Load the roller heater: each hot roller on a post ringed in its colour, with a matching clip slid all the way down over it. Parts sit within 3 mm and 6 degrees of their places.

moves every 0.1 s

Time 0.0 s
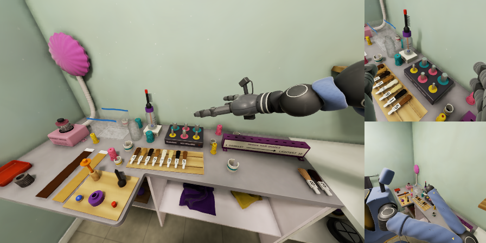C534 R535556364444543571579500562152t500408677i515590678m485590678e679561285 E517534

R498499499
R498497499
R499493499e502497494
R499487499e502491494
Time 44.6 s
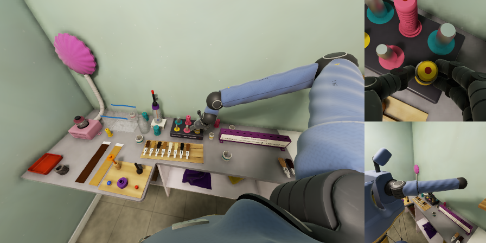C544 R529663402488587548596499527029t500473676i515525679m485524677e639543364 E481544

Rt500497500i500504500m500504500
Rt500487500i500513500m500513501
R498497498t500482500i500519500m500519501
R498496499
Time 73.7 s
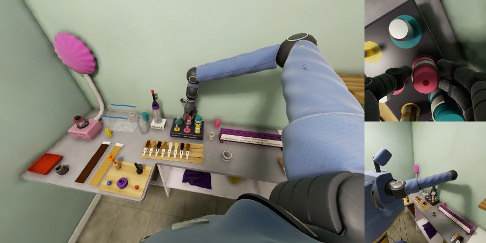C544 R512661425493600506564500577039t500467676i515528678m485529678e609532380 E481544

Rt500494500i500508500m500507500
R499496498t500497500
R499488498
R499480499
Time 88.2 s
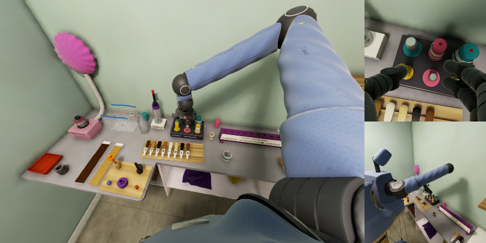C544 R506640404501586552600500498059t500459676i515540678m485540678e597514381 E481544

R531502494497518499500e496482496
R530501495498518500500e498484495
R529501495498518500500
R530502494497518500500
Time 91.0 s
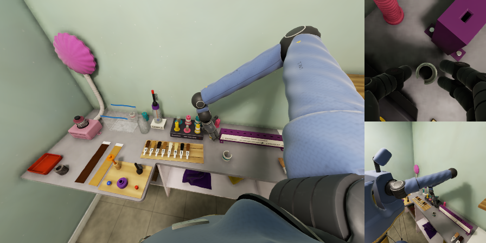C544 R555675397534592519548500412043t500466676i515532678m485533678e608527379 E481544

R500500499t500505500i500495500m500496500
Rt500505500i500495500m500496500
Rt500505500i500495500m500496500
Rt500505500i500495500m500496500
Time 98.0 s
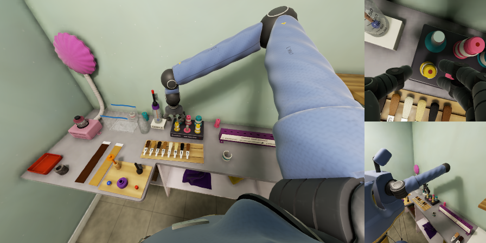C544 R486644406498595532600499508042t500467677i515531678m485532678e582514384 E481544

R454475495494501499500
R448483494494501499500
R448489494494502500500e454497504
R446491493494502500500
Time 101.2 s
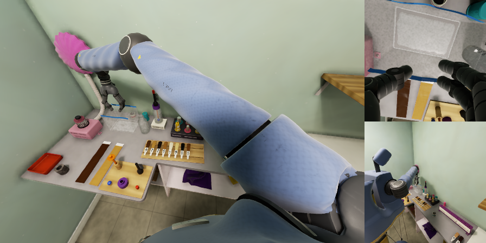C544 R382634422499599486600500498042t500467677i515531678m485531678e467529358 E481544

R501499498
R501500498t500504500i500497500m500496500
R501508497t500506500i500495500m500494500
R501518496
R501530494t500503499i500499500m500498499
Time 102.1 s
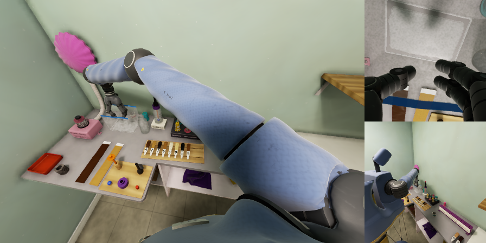C544 R381653420500599486600500498030t500473677i515526678m485526678e467540360 E481544

R501527495
R501526496
R501526496
R500525496
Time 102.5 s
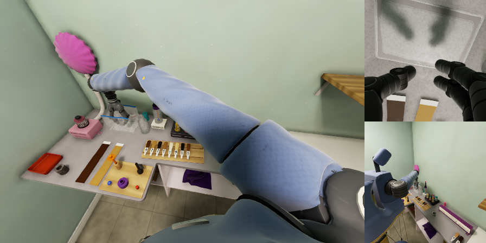C544 R381667419500599486600500498030t500473677i515525678m485526678e466548360 E481544

R500524497
R500522495
R500518493e493523495
R500511489
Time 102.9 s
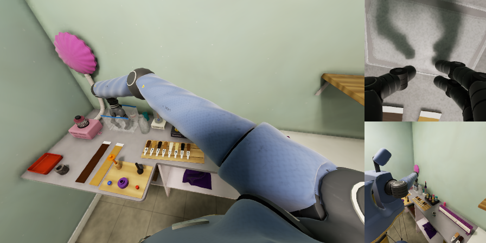C544 R381677417500599486600500498030t500473677i515525678m485526678e465556359 E481544

R500505484
R499499482
R498498480
R499497482
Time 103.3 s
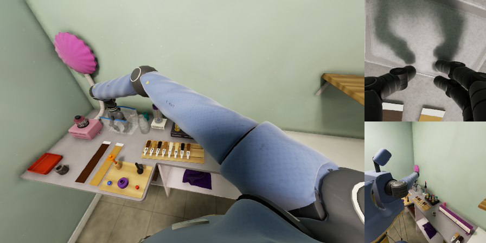C544 R380678410500599487600500498030t500473677i515525678m485526678e468553362 E481544

R500495485e502503501
R500489492e499505500
R501482500e497501498
R501477502
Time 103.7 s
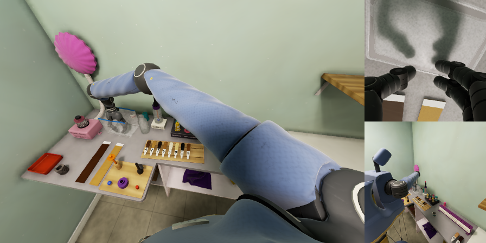C544 R379674407499599487600500498030t500473677i515525678m485526678e471551364 E481544

R501472501
R501472500
R501472500
R501472500
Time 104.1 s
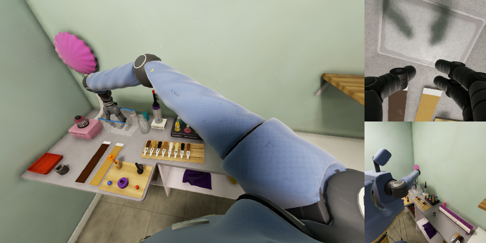C544 R379662409499599487600500498030t500473677i515525678m485526678e472544364 E481544

R501471499
R501467500
R501463501
R502460502e494478492
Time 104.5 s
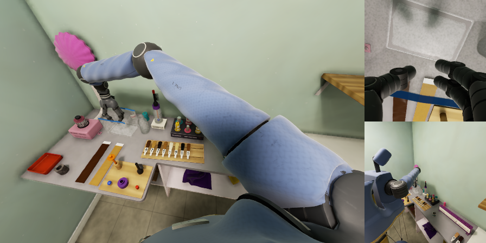C544 R380649409499599487600500498030t500473677i515525678m485526678e474534364 E481544

R502460501
R501467500
R501477500
R501488500
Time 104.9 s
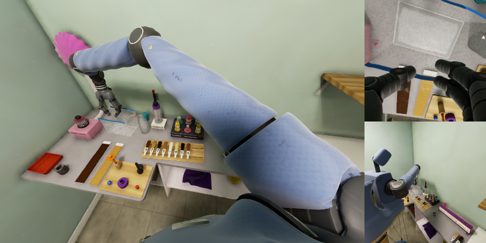C544 R380636410499599487600500498030t500473677i515525678m485526678e474525363 E481544

hold
hold
hold
hold
hold
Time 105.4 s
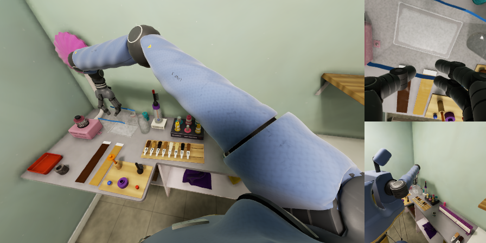C544 R380634410500599486600500498030t500473677i515525678m485526678e474524362 E481544

R500499498
hold
R500499498
R500498498
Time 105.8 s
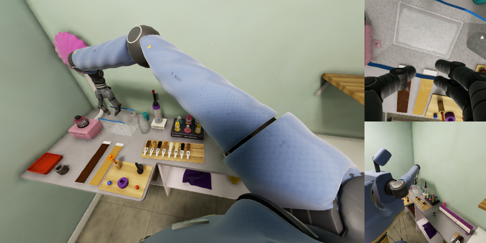C544 R380634410500599486600500498030t500473677i515525678m485526678e473524362 E481544

hold
hold
R505492502501501500500t500493500i500508500m500507500
R512485508503502500500t500484500i500516500m500515500
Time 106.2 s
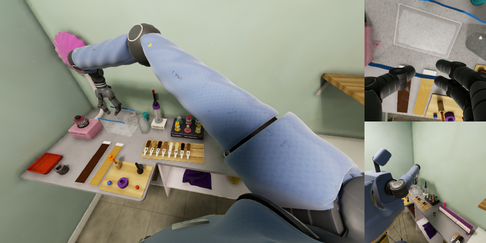C544 R381632411500599488600500497037t500470677i515529678m485529678e474523362 E481544

R524484519505504500500t500482500i500518500m500518500
R534488530507505499500i500513500
R539492536509506499500
R539496535511507499500
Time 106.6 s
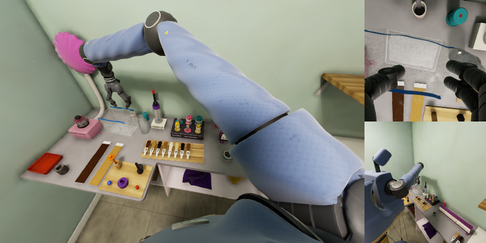C544 R395628425500600499599500489067t500455677i515544678m485544678e486517369 E481544

R539499535511508499500t500499500
R538502535512508498500
R536512533512508497500
R532523529511508497500
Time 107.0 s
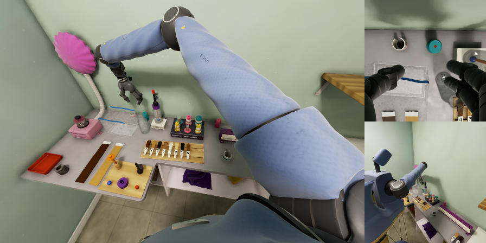C544 R411632441504599515597500477068t500454677i515544678m485544678e499515375 E481544

R525535523511508497500
R519544517510507497500
R511547509508505497500
R505544504506504498500
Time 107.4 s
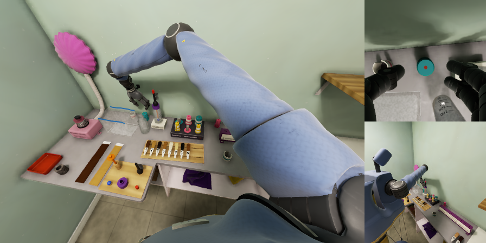C544 R418651449510596527595499468068t500454677i515544678m485544678e501524378 E481544

R501533500504502499500
R500522498
R500510498
hold
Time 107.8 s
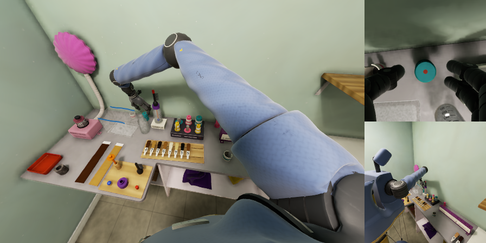C544 R419659449511595529594500467068t500454677i515544678m485544678e499531379 E481544

hold
hold
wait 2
R498498499
hold
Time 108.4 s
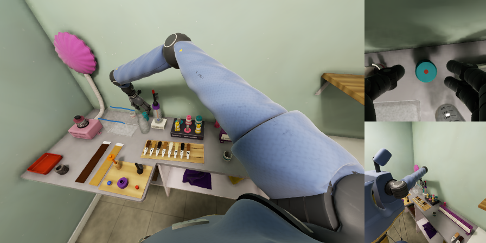C544 R418659449510595529594500467068t500454677i515544678m485544678e499532379 E481544

hold
R499499498
hold
Rt500504500i500497500m500496500
R500505499t500505500i500495500m500495500
R501513499t500505500m500495500
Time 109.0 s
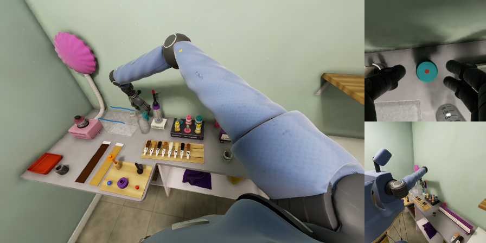C544 R418660449510595529594500467063t500457677i515542678m485542678e498532379 E481544

R500519498t500505500i500495500m500495500
R500519498t500505500i500495500m500495500
R500516498t500505500i500495500m500495500
R500511498t500506500i500495500m500494500
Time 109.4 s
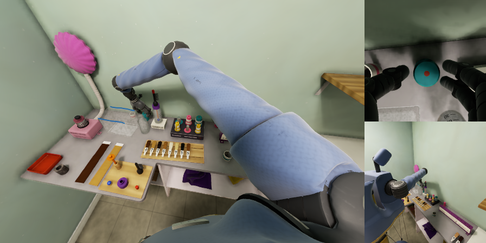C544 R419668449511595529594500467053t500462677i515538678m485537678e497538379 E481544

R500504498t500506500i500495500m500494500
R500500499t500506500i500495500m500494500
Rt500506500i500495500m500494500
Rt500506500i500495500m500494500
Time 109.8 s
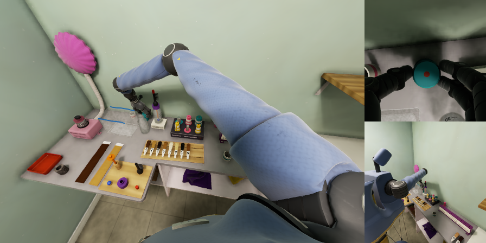C544 R419670449510595529594500467039t500469677i515531678m485531679e497539379 E481544

Rt500500499i500495500m500499499
Rt500503499i500499500m500497499
Rt500508498i500496499m500494498
Rt500513497i500494498m500491498
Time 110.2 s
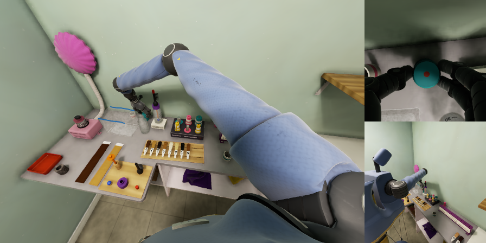C544 R419670449510595529594500467037t500470677i515530678m485530678e497539379 E481544

Rt500513496i500492497m500490497
Rm500489497
Ri500492498
hold
R499498498
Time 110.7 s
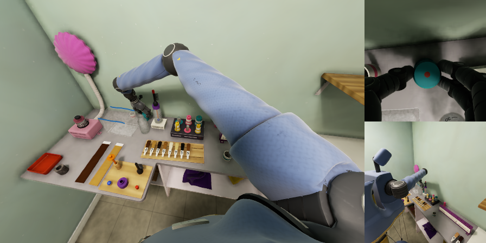C544 R419670449510595529594500467036t500471676i515530678m485530678e497539379 E481544

R499490498
R500479498
R500463499
R500452499
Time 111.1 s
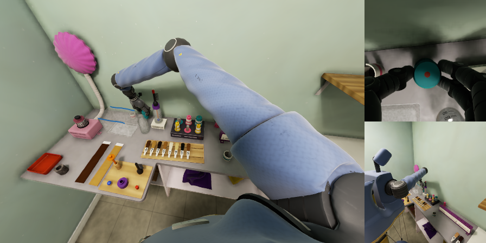C544 R419662449510595529594500467036t500471676i515530678m485530678e499534379 E481544

R500446499
R499445498
R499443499
R500444499
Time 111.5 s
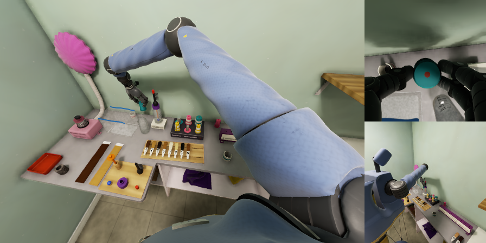C544 R419639449510595529594500467036t500471676i515530678m485530678e502519377 E481544

R499444499
R499444498
R500444498
R499445498
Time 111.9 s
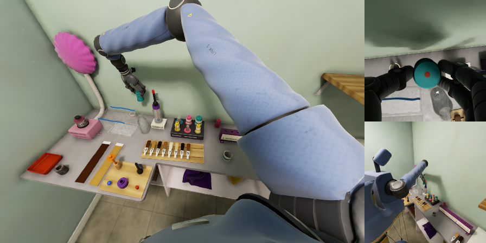C544 R419615449510595529594500467036t500471676i515530678m485530678e504506374 E481544

R499444499
R500445498e492473485
R506448497500498500500e499466484
R514453494500495500500e512466488
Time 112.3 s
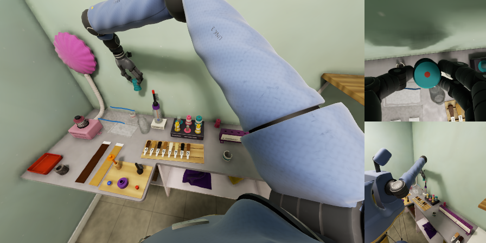C544 R419592448510595529595500468036t500471676i515530678m485530678e505491368 E481544

R530464490500492500500
R542475486499489500500
R551486485499487500500
R552493484499486500500
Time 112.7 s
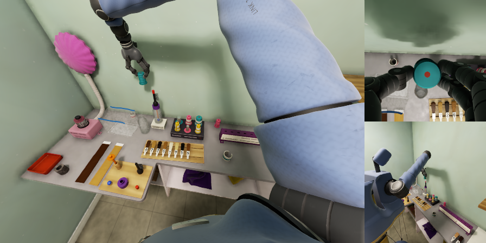C544 R436581444505595531599500483036t500471676i515530678m485530678e528478368 E481544

R549496484499485500500
R546497483499485499500
R545498483499485499500e561500503
R548499483499484499500e565503501
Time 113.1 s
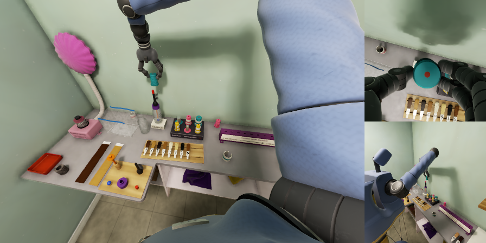C544 R456580438498595531600500506036t500471676i515530678m485530678e556473368 E481544

R550506484498483500500e565505498
R550514484498482500500
R546523485499482499500
R539533487499482499500
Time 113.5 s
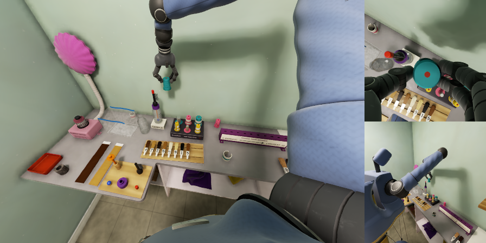C544 R475584432491595529596500529036t500471676i515530678m485530678e583476367 E481544

R531541489499482499500
R525545491499483499500e536535509
R520548492499484500500e531537510
R516551494499484500500e524535510
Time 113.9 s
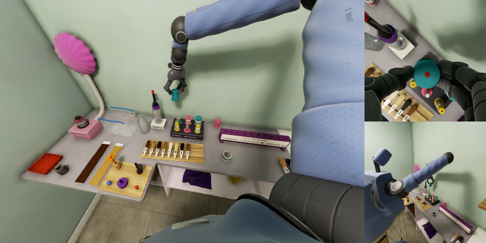C544 R489605428484596525583499555036t500471676i515530678m485530678e599489369 E481544

R512551495499485500500e516532510
R508552496500486500500e510532511
R505550497500488500500e505530511
R503547497500490500500
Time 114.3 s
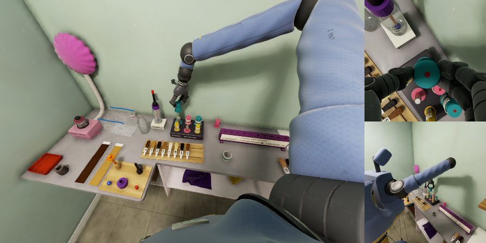C544 R493626427480596520571500570036t500471676i515530678m485530678e602501374 E481544

R501537498500494500500e503529510
R500525498e507531508
R500512498e508524505
R500504498e506512502
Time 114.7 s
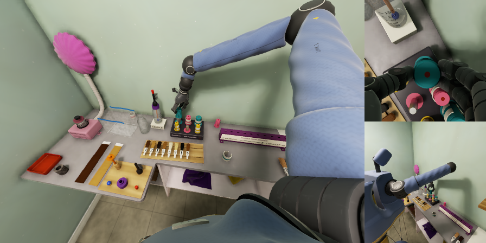C544 R493641426479596519566500575036t500471676i515530678m485530678e604512377 E481544

hold
hold
hold
hold
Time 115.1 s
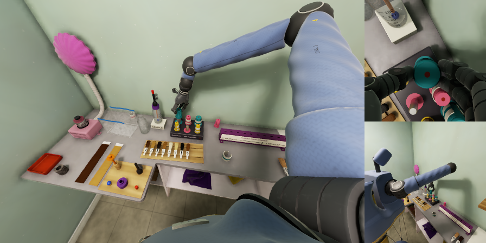C544 R493641427479596519566500575036t500471676i515530678m485530678e604512377 E481544

hold
R500498499
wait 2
R499499499
R498503499501500500500
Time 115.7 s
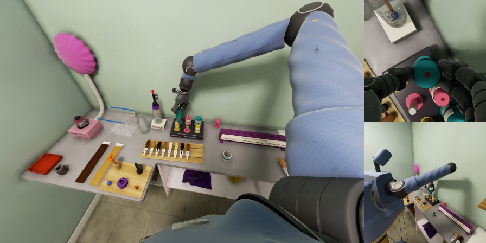C544 R493641427479596519566500575036t500471676i515530678m485530678e604512377 E481544

R497507498502500501500
R497510498e503514503
R499511498e504519504
R500512499e506524504
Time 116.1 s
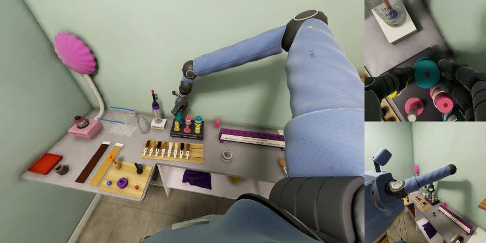C544 R493646427478595520566499575036t500471676i515530678m485530678e605517378 E481544

R500514499e503521504
R499517498
R498518498
R499515498
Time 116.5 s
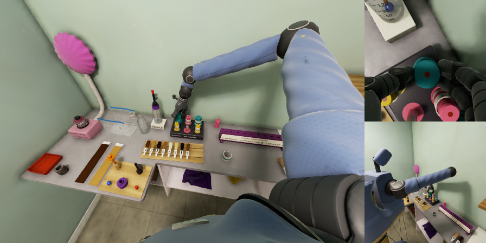C544 R493653427478595520566499575036t500471676i515530678m485530678e605523380 E481544

R500511498t500511497i500491497
R500505499501500500500
hold
hold
Rt500508498i500493498m500492498
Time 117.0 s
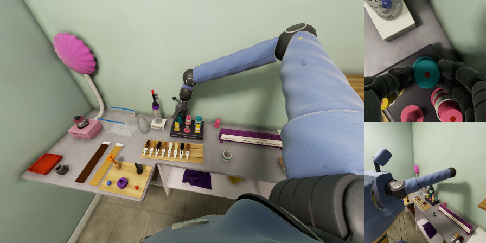C544 R493656427478595521566499575036t500471677i515529678m485530678e605525381 E481544

R499498499t500503499i500498499m500497499
Rt500499500i500501500m500501500
Rt500498500i500502500m500502500
R499498498t500497500i500503500m500503500
R499496498t500496500i500504500m500504500
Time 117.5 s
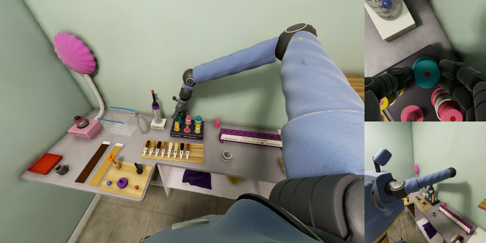C544 R493656427478595521566499575042t500468677i515532678m485533678e605525380 E481544

R499488499t500487500i500512500m500511500
R500479498t500482500i500517500m500516500
R504470494500504500500i500513500
R511466488500509500500
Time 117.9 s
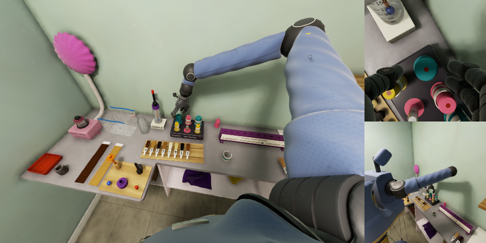C544 R494647425479595522569499572074t500451677i515547678m485547678e607522378 E481544

R518472481501514501500e520487488
R524482475501517501500
R526491474501518501500
R525497475501518500500
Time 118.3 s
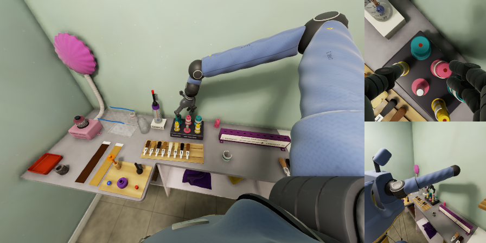C544 R505641416483594528585499553076t500450677i515548678m485549678e616518374 E481544

R523500476501519500500
R522501477501519500500
R521502478501518500500e507499496
R521502478501519500500
